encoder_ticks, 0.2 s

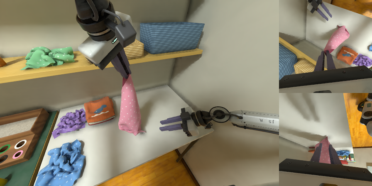R joints 68 84 -98 122 -67 24 127, 399 -201 904, 34 68 -65, -89 45 0, 30. L joints 125 19 -91 99 -81 77 -58, 473 -34 1209, 45 -24 -86, -52 71 -47, 10. Torso joints 398. Base. Head -12 40. Camera 153 -18 1377, 75 -16 -64, -21 -98 0
2821,3000,929,3435,1283,2321,3491,30,3467,2261,1017,3172,1131,2921,1394,10,398,0,0,2048,1912,2504

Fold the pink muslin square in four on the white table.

2820,3000,929,3435,1283,2321,3490,30,3461,2262,1025,3174,1128,2928,1289,5,398,0,0,2048,1912,2504
